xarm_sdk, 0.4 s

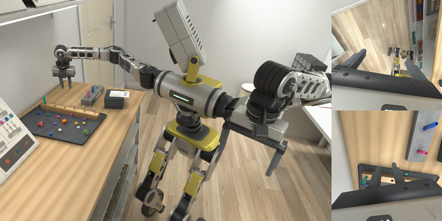R 181 -721 118, -6 -7 -100, -72 69 -1, 30. L 385 348 374, 0 0 -100, 0 -100 0, 110. Base. Camera 859 404 742, -72 -46 -52, -58 81 10
right.set_servo_cartesian([180.6, -720.9, 118.2, -179.7, -5.1, -133.8])
right.set_gripper_position(232)
left.set_servo_cartesian([384.5, 347.6, 373.9, -180.0, 0.0, 0.0])
left.set_gripper_position(850)
base.move(0.0, 0.0, 0.0)

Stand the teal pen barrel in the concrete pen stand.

right.set_servo_cartesian([233.3, -735.9, 115.7, -179.4, -6.8, -116.6])
left.set_servo_cartesian([384.4, 347.7, 373.9, -180.0, 0.0, 0.0])
base.move(-0.2, 0.0, 0.0)
